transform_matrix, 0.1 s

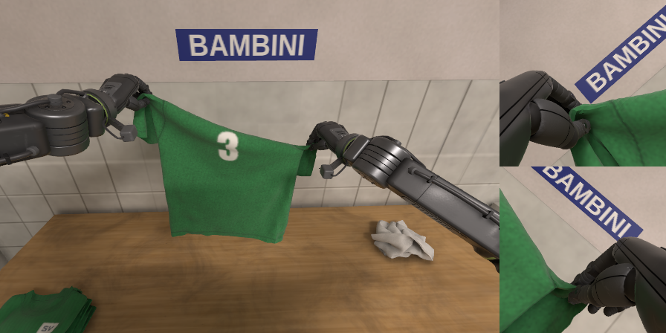R 679 -188 1255, 69 17 -70, 68 17 72, 0, tips 14 37 105, 19 45 106, 3 39 106, -11 38 102, -23 40 92. L 679 192 1367, 80 -18 -57, -54 17 -82, 0, tips 11 -44 100, 15 -50 105, 2 -46 104, -11 -42 102, -23 -44 92. Base. Head -3 30. Camera 145 -4 1511, 86 -5 -50, -5 -100 0
right matrix: -0.245 0.677 0.694 0.679 0.970 0.175 0.172 -0.188 -0.005 0.715 -0.699 1.255; gripper: 0.000; thumb: 0.014 0.037 0.105; index: 0.019 0.045 0.106; middle: 0.003 0.039 0.106; ring: -0.011 0.038 0.102; little: -0.023 0.040 0.092
left matrix: -0.242 -0.543 0.804 0.679 -0.970 0.169 -0.177 0.192 -0.040 -0.823 -0.567 1.367; gripper: 0.000; thumb: 0.011 -0.044 0.100; index: 0.015 -0.050 0.105; middle: 0.002 -0.046 0.104; ring: -0.011 -0.042 0.102; little: -0.023 -0.044 0.092
base: 0.000 0.000 0.000
head: -0.052 0.523

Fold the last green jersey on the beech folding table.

right matrix: -0.245 0.678 0.693 0.679 0.969 0.174 0.173 -0.189 -0.004 0.714 -0.700 1.254; thumb: 0.017 0.072 0.086; index: 0.015 0.022 0.095; middle: 0.004 0.029 0.100; ring: -0.011 0.039 0.102; little: -0.023 0.040 0.091
left matrix: -0.241 -0.544 0.804 0.679 -0.970 0.170 -0.176 0.190 -0.041 -0.822 -0.568 1.367; thumb: 0.016 -0.063 0.088; index: 0.017 -0.031 0.097; middle: 0.003 -0.040 0.102
